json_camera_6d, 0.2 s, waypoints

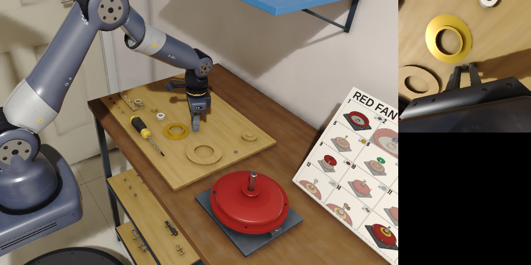R -13 -25 1147, -4 78 62, -15 -62 77, 22. Base. Camera 715, 3 -78 -62
{"arm": {"position": [-0.013, -0.025, 1.147], "rotation": [-0.987, 0.066, -0.144, -0.154, -0.619, 0.771], "gripper": 0.022}, "base": [0.000, 0.000, 0.000]}

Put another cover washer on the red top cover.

{"arm": {"position": [-0.013, -0.024, 1.148], "rotation": [-0.987, 0.064, -0.146, -0.153, -0.619, 0.770], "gripper": 0.019}, "base": [0.000, 0.000, 0.000]}
